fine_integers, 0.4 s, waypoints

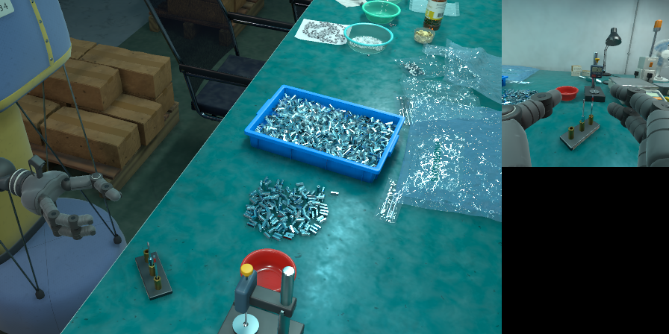R 588 -364 161, 100 -3 0, -3 -100 0, 70, tips 0 -47 175, 15 46 177, -15 46 176. Camera 1170 -1036 978, -27 72 -64, 93 37 2
58825,-36418,16136,22064,-365,22072,7049,0,-4728,17541,1517,4581,17651,-1517,4560,17647

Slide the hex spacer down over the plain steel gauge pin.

done
